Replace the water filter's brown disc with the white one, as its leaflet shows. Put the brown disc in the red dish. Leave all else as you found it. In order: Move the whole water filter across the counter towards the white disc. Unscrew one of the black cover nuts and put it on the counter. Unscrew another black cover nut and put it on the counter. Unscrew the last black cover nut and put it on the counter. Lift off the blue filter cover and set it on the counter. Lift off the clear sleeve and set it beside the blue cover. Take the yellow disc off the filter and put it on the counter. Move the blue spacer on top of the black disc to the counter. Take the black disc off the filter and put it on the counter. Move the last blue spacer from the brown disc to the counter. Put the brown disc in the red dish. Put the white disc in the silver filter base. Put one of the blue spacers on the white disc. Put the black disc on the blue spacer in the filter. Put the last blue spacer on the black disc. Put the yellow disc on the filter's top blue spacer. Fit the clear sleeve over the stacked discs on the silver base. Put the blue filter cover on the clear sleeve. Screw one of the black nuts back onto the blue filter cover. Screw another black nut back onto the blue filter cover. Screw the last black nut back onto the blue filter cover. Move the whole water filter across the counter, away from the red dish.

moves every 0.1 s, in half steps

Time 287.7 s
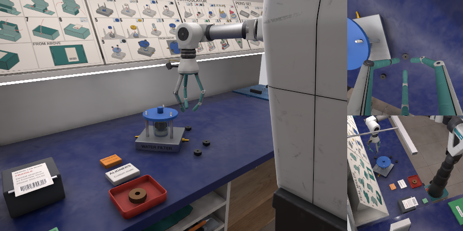C521 R515581479500600499572501570037t500475699i521512699m478512699e590499432

R502582498502424500500
R498544498502454500500
R499520496
hold
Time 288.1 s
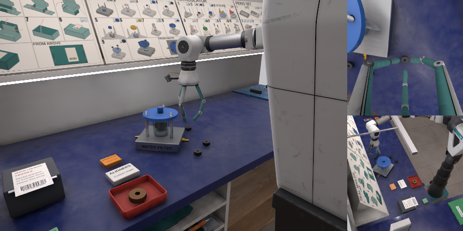C521 R515589480500600500551500586037t500475699i521512699m478512699e589504431

hold
R501498496500500500500
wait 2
R499518496
R501538496
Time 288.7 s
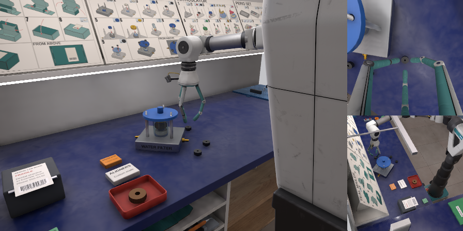C521 R515590480500600500550500586037t500475699i521512699m478512699e589504431

R501552496
R500546498
R500530498
hold
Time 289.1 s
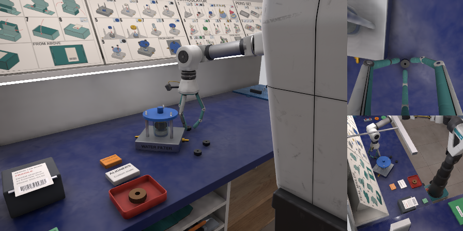C521 R515599479500600500550500586037t500475699i521512699m478512699e588508431

hold
hold
Rt500502500i498499500m502499500
Rt500504500i496498500m503498500
Rm503498500
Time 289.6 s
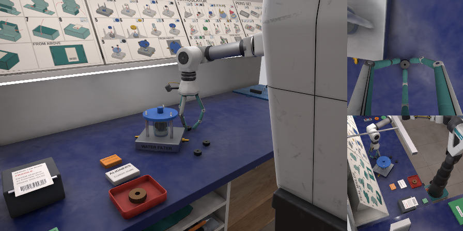C521 R515599480500600500550500586031t500478699i519511699m480511699e588508431

Rt500504500i497498500m503498500
Rt500504500i497498500m503498500
Rm503498500
Ri497498499m503499499
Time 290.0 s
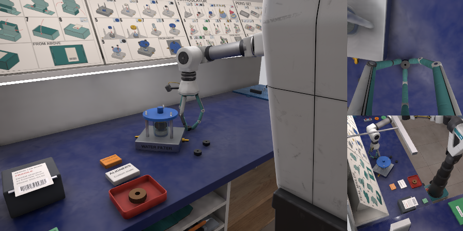C521 R515599480500600500550500586025t500481699i516510699m483509699e588508431

Rt500506498i491495497m509495497
Rt500512496i484491494m515492494
Rt500512496i484491494m515491495
R499494496
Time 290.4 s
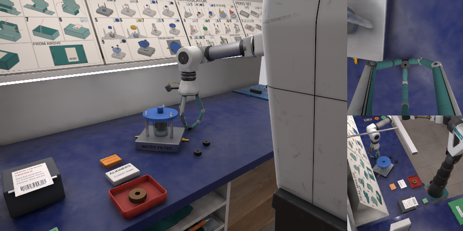C521 R515599480500600500550500586021t500483698i515509699m485508698e588508431

R499476496500496500500i484490494
R499452496500488500500
R500418498500464500500m515493495
R500390498500440500500
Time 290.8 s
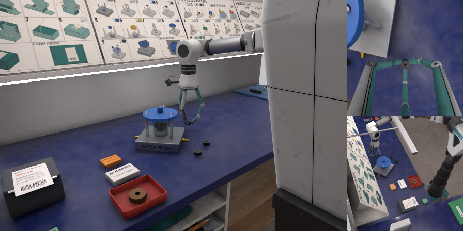C521 R515591480500600500540500592021t500483698i515509699m485508698e589506431

R499370496500420500500
R492360490500412500500e503436507
R474360477500410500500
R450366462500410500500
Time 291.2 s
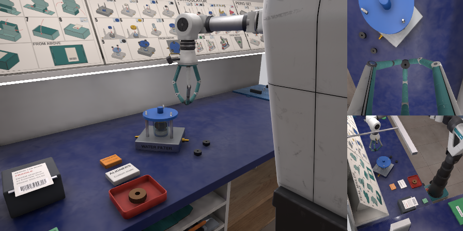C521 R512567478499600500489500599021t500483698i515509699m485508698e591495432

R419394440500408498500
R398428426500408498500
R394472423500410498500
R407506432498418500500
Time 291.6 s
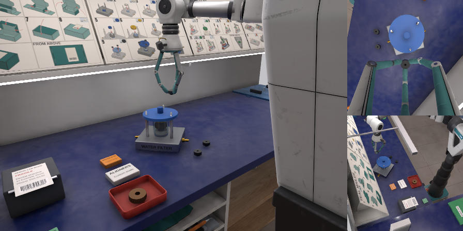C521 R496556466500600500439500579021t500483698i515509699m485508698e580489433

R439534454498440500500
R470546476500464500500
R492538490500484500500
R501520496
